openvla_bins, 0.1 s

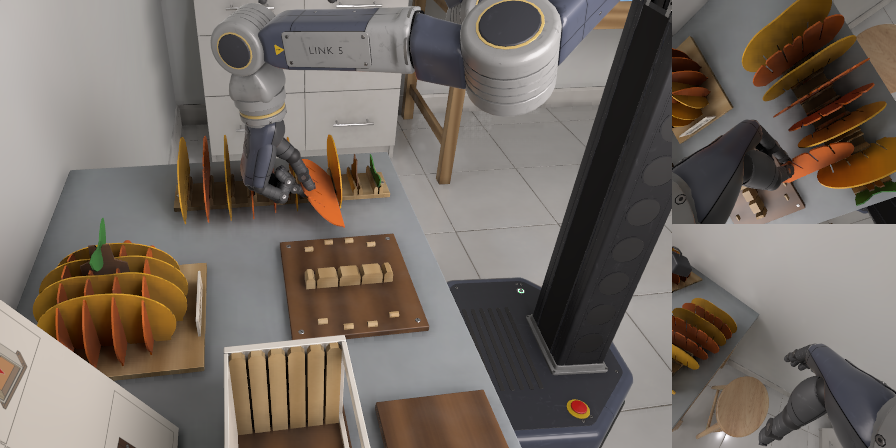R -66 -389 1000, -2 80 60, -100 3 -8, 96, tips 15 -12 123, 21 106 124, 4 106 125, -13 107 122, -28 104 102. L -48 -53 849, 67 46 58, 69 -67 -26, 0, tips 15 -39 124, 17 -52 126, 6 -44 69, -10 -40 61, -21 -39 55. Base. Camera 539, 3 -80 -60

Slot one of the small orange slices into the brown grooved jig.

128 128 128 128 128 128 255 128 128 128 128 128 128 128 128 128 128 128 128 128 128 128 128 117 120 128 128 128 0 128 128 128 128 128 128 128 128 127 128 128 128 128 128 127 128 128 128
